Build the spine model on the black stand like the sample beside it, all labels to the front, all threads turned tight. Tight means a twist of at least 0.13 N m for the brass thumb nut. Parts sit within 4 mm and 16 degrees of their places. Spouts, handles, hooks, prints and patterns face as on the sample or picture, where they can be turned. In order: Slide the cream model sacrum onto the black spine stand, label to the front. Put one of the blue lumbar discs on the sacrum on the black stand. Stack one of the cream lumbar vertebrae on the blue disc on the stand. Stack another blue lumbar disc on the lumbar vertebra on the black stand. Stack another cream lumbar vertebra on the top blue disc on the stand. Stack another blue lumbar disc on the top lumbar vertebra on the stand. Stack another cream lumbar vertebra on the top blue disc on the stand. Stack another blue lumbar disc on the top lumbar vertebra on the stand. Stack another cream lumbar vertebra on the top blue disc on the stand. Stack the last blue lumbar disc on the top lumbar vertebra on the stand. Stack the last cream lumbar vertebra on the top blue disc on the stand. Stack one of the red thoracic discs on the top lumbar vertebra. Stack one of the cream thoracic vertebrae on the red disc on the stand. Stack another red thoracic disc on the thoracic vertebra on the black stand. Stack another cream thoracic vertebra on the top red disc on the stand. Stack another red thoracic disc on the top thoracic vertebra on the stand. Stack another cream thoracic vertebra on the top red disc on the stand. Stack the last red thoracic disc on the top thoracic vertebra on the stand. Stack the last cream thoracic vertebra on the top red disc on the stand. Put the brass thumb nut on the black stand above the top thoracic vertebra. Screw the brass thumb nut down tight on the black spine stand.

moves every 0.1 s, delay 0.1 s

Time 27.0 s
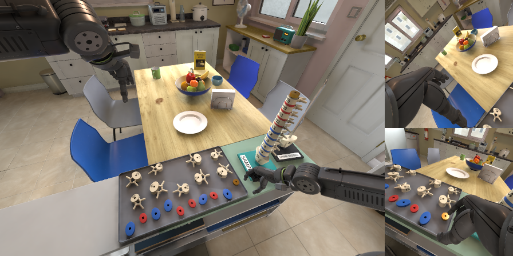C544 R553642317460590480464505593029t512510605i512568606m506536562r491534555l482533550e626562261 L453556349500600500514500401081t513510603i518411604m503410605r489410602l476412586e403510272 E492544

R422512497503485501500
R432510498502488501500
R446509499501491500500
R460508498501495500500
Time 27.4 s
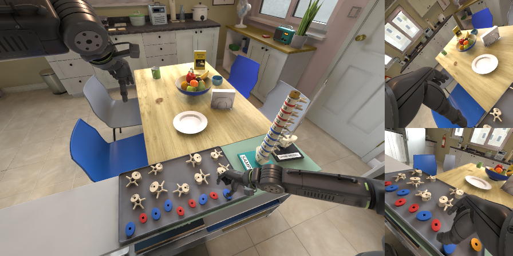C544 R528646316463590477449501586029t512510605i512568606m506536562r491534555l482533550e617577274 L453556349500600500514500401081t513510603i518411604m503410605r489410602l476412586e403510272 E492544

R475505498
R487503498
R494501498
hold
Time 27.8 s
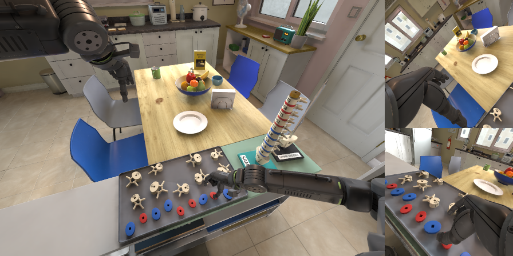C544 R518648316464590476445500583029t512510605i512568606m506536562r491534555l482533550e612584278 L453556349500600500514500401081t513510603i518411604m503410605r489410602l476412586e403510272 E492544

hold
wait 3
R500500500
R501500500
hold
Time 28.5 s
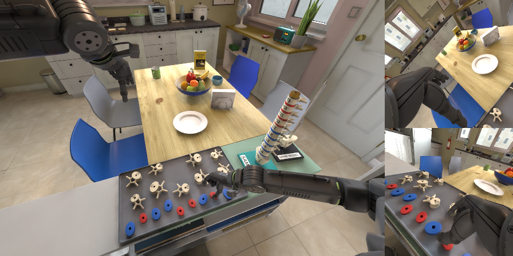C544 R518649316464590476445500583029t512510605i512568606m506536562r491534555l482533550e611584279 L453556349500600500514500401081t513510603i518411604m503410605r489410602l476412586e403510272 E492544

hold
hold
R494507495500499500500
R488516491500498500500
R484524488
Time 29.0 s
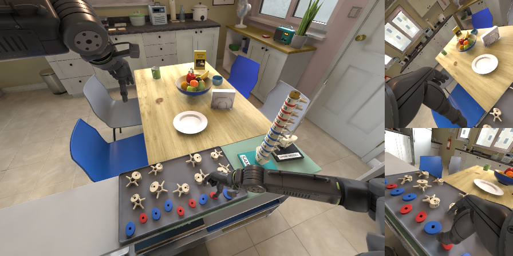C544 R518649316464590476445500583029t512510605i512568606m506536562r491534555l482533550e611584279 L453556349500600500514500401081t513510603i518411604m503410605r489410602l476412586e403510272 E492544

R485527489
R490525492500499500500
R495520495t500502500i500497500
R499513498t500504500i500495500
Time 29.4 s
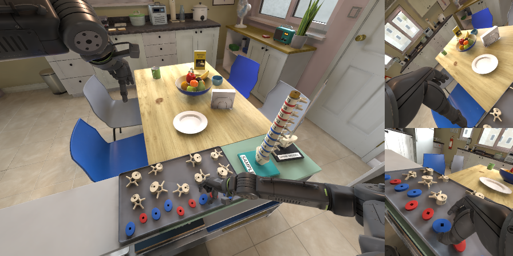C544 R513657313464590475443500582029t512510605i512568606m506536562r491534555l482533550e607591279 L453556349500600500514500401081t513510603i518411604m503410605r489410602l476412586e403510272 E492544

R500507499t500504500
R500503499t500504500i500494500
Rt500504500i500494500
Rt500504500i500493500
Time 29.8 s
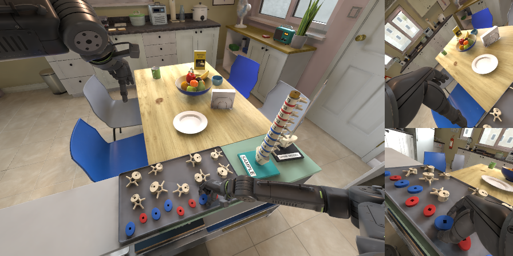C544 R513660312464590475443500582023t512514605i513563606m506536562r491534555l482533550e606592278 L453556349500600500514500401081t513510603i518411604m503410605r489410602l476412586e403510272 E492544

Rt500504500i500493500
Rt500502499i500496499
Rt501507499i501492498m500500499r500500499l500500499
Rt501510498i502490497m500500497r500500497l500500498
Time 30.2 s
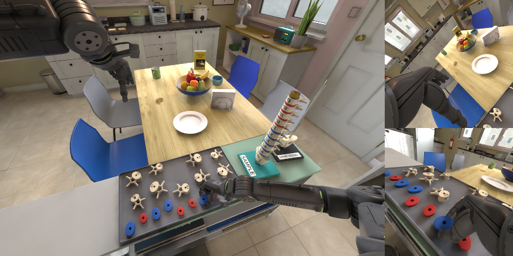C544 R513660312464590475443500582019t512516605i512559606m506536562r492534555l482533550e606592278 L453556349500600500514500401081t513510603i518411604m503410605r489410602l476412586e403510272 E492544

Ri501490498
R499498499m500500497l501500498
R499489500t500507499i500493499m500500497r500500498l501500498
R500476502500502500500t500506499i501494499r500500498e505489504
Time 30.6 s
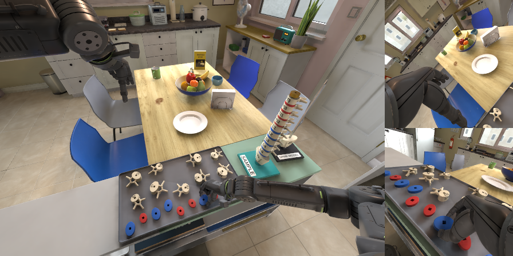C544 R513660312464590475443501582018t513517604i513558606m506536558r492534552l482533548e606592278 L453556349500600500514500401081t513510603i518411604m503410605r489410602l476412586e403510272 E492544

R502459508500504500500t500505499i501495499l500500498e510481505
R504446515500506500500m500501499r500501499l500501499e511475507
R507434525501507500500m500501500e512469509
R510427532501508500500t500507499i500494498
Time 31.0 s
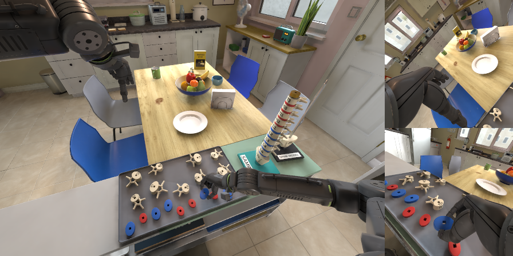C544 R514648316463590476447500585019t513516604i513559606m506537556r492534550l482534546e609588280 L453556349500600500514500401081t513510603i518411604m503410605r489410602l476412586e403510272 E492544

R513423538500509500500t500508499i501493498
R516423541500510500500t500509499i501492498m500500499r500501499l500500499
R519423543500510501500i501491499m500500498
R521424544500510501500t500510498i501490498r500501498l500500498
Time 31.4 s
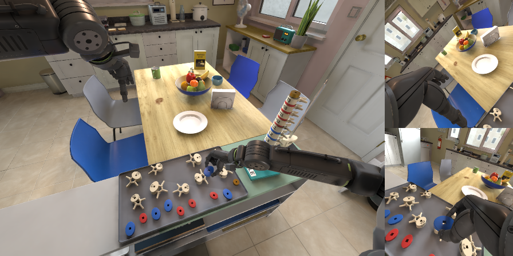C544 R518624328461590480455500590019t513516604i513559605m506537556r492535550l482534545e612577282 L453556349500600500514500401081t513510603i518411604m503410605r489410602l476412586e403510272 E492544

R525426545500511500500m500500498
R527427545500511500500t501510498r500501498l500501499
R531428545500512500500m500501498l500501499
R534429544500512500500
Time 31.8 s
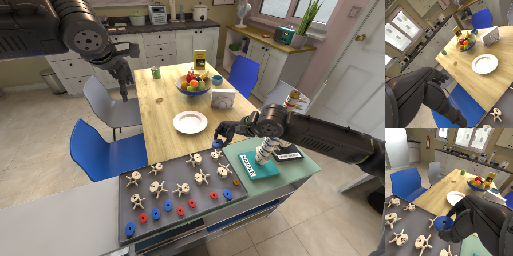C544 R526601343459590485466500594019t512517604i512558605m506537554r492536548l482535543e614567284 L453556349500600500514500401081t513510603i518411604m503410605r489410602l476412586e403510272 E492544

R538431543500512500500e499476507
R541433542500512500500
R546435540501513500500
R551437539501514500500
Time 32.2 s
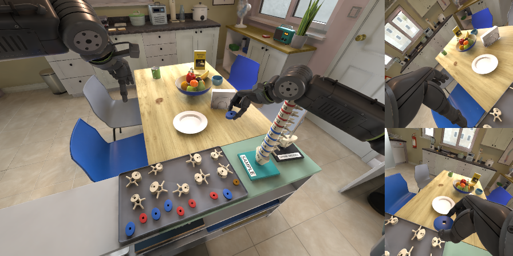C544 R538580357457590490479501598019t513517604i512558605m506538553r492536547l482535543e614560286 L453556349500600500514500401081t513510603i518411604m503410605r489410602l476412586e403510272 E492544

R557441536501515500500
R562445534500515500500
R567451530500515499500e498480503 Le501500501
R572457526500515499500e500477498
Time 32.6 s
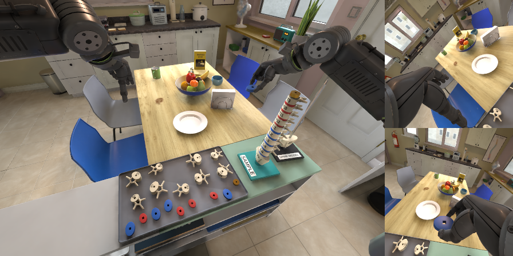C544 R556561369456590497494501600019t513517604i512558605m506538553r492536547l482535543e613554288 L453556349500600500514500401081t513510603i518411604m503410605r489410602l476412586e403510271 E492544

R578465521501515499500e503475495
R583472516501515499500e504479493
R587482510501515499500
R589491505500514499500
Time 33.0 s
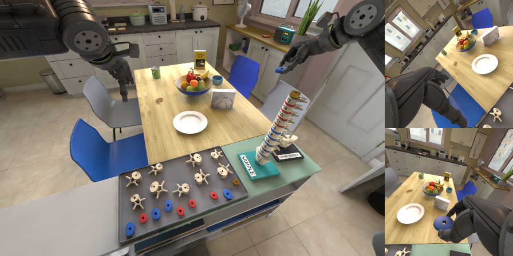C544 R580550376456590504510500600019t513517604i512558605m506538553r492536547l482535543e613547287 L453556349500600500514500401081t513510603i518411604m503410605r489410602l476412586e403510271 E492544

R588502501500513499500
R585510499500511499500
R575518498500509499500
R564522498500507499500
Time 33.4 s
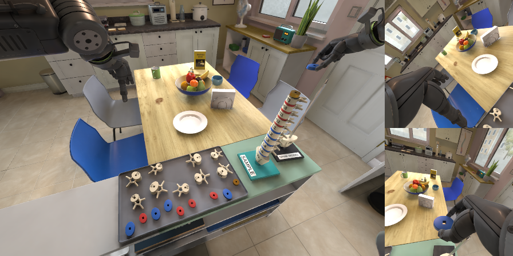C544 R607550378456589510523501597019t513517604i512558605m506538553r492536547l482535543e615545284 L453556349500600500514500401081t513510603i518411604m503410605r489410602l476412586e402510271 E492544

R547522501
R533519503500502498500
R518513503
hold
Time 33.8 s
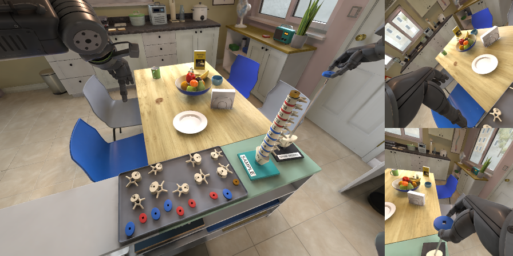C544 R622556379457590511527501596019t513517604i512558605m506538553r492536547l482535543e615546285 L453556349500600500514500401081t513510603i518411604m503410605r489410602l476412586e402510271 E492544

hold
Rt499507499i501493499m500499501
Rt499505499i501495499m500499502r500499501l501499501
Rm500499503r500499502l501499502
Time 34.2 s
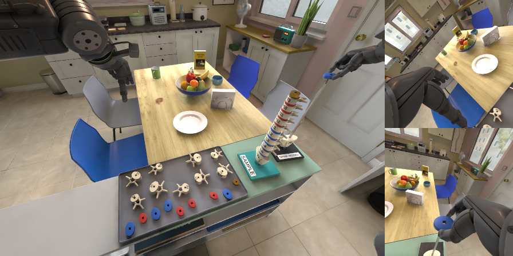C544 R624558379458590511527500596019t512516604i512559606m506538553r492536547l482535543e614546285 L453556349500600500514500401081t513510603i518411604m503410605r489410602l476412586e402510271 E492544

hold
Rm500500502r500500502l500500502
hold
R498498498
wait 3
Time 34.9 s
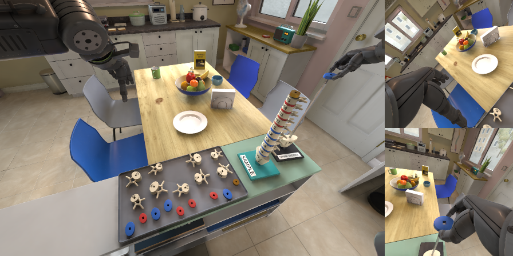C544 R624558379458590511527500596019t512516604i513559605m506537556r492535550l482534546e614546285 L453556349500600500514500401081t513510603i518411604m503410605r489410602l476412586e402510271 E492544

R498501499t501506499m500500501
R497503499500500501500
R498506499
R498508499
R499511499
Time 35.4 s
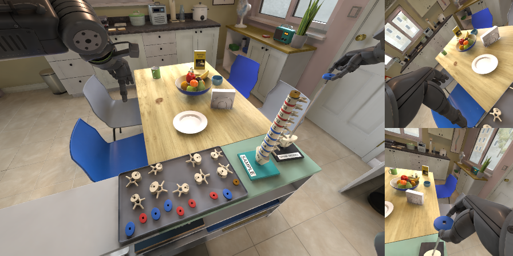C544 R623559379458590511527501596019t512516604i513559605m506537557r492535550l482534546e615547285 L453556349500600500514500401081t513510603i518411604m503410605r489410602l476412586e402510271 E492544

R499512498
R499515498
R499518498
R498525499e504506496
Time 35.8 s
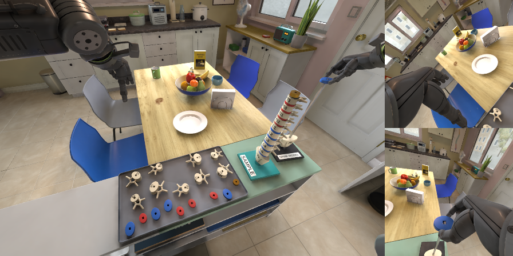C544 R623563379457590511527501596019t512516604i513559605m506537557r492535550l482534546e615549284 L453556349500600500514500401081t513510603i518411604m503410605r489410602l476412586e402510271 E492544

R499533499
R499547498
R498559498
R499568498
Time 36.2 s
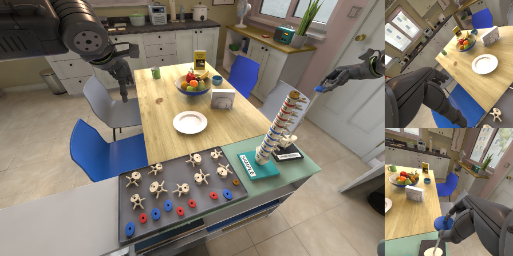C544 R623573379457590511527501596019t512516604i513559605m506537557r492535550l482534546e617552282 L453556349500600500514500401081t513510603i518411604m503410605r489410602l476412586e402510272 E492544

R498572498
R499573498t502506500
R499573498
R499573498
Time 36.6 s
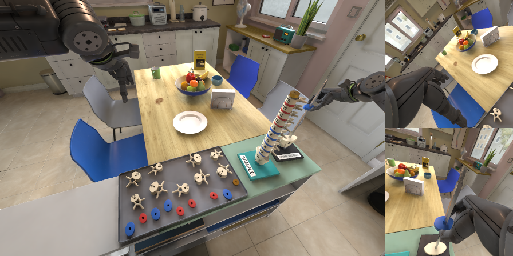C544 R623595379457590511527501596019t512516604i513559605m506537557r492535550l482534546e618559279 L453556349500600500514500401081t513510603i518411604m503410605r489410602l476412586e402510271 E492544

R498573498t502508499i501493499m500500499
R498570499i501492499r500500499l500500499e487526513
R498565499t502509498i501491498m500500498
R499554499t502510498i501489497m500500498r499500498l500500498
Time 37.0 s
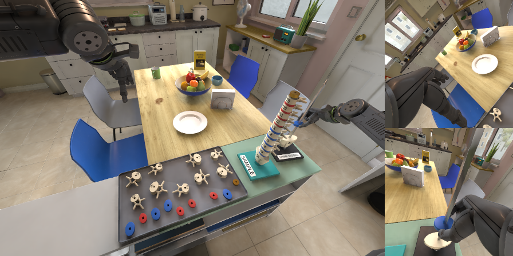C544 R623618379457590511527501596019t512517605i513559606m506537557r492535550l482534546e616567281 L453556349500600500514500401081t513510603i518411604m503410605r489410602l476412586e402510271 E492544

R498542499m500500498
R498530498i501490498m500500498r500501498l500501498
R498521498t501507499i501493499l500501499
R498513499t500502500i500498500m500500501r500500501l500500501
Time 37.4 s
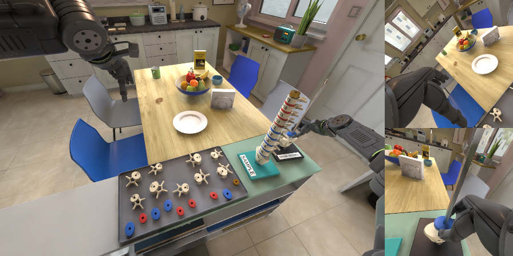C544 R623633379457590511527501596018t513517604i512559605m506537554r491535548l482535544e612574284 L453556349500600500514500401081t513510603i518411604m503410605r489410602l476412586e402510271 E492544

Rt500499500i501500500
Rt500498500i500501500
Rt500498500i500501500
R499499499t500498500i500502500
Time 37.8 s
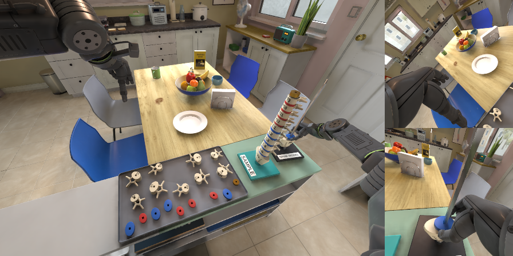C544 R623637379457590511527501596021t512515604i512560606m506537555r491535549l481535544e610576286 L453556349500600500514500401081t513510603i518411604m503410605r489410602l476412586e402510271 E492544

Rt500496500i500505500m500500501r500499501
Rt500497500m500499504r500498503l501499502
Rt500499500m500500505r500499504l500499503
Rm499500505r500500504l500500503
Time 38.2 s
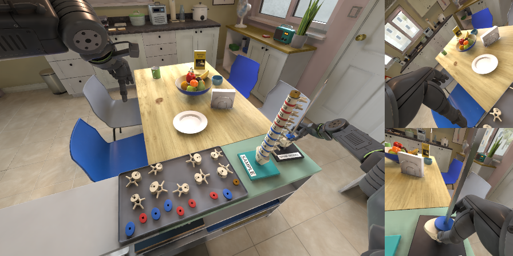C544 R623637379457590511527501596026t512512604i512565606m506537556r491534550l482534545e610576286 L453556349500600500514500401081t513510603i518411604m503410605r489410602l476412586e402510271 E492544

R499498498l500500502
R500493497500502499500m500500502r500500502
R502483495500505500500l500500501
R503476490500508500500t500495500i500505500m500500501
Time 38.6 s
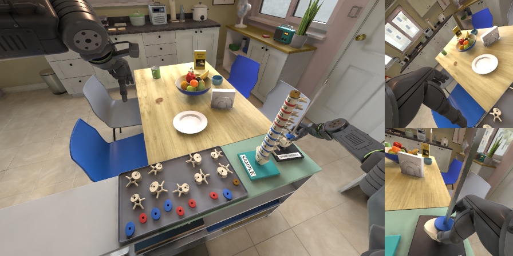C544 R623637379458590511527501596026t512512604i512566606m505537561r491534554l481534548e610576285 L453556349500600500514500401081t513510603i518411604m503410605r489410602l476412586e402510271 E492544

R503475482500510500500t500491500i500509500r500500501
R502477475500510501500l501500501
R500480471500510501500l501499501
R497482460498510503500
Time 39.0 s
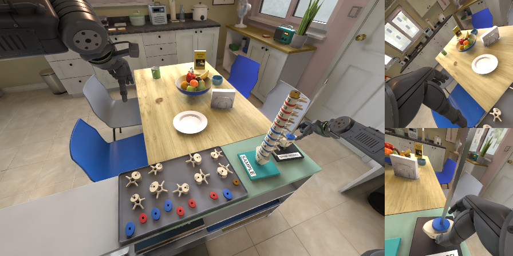C544 R625630375459590515536501593037t512505605i512573606m505537562r491534555l481534549e618569277 L453556349500600500514500401081t513510603i518411604m503410605r489410602l476412586e402510271 E492544

R493484444496508504500
R486488429493505506500
R479492420491501507500
R469499419488497508500
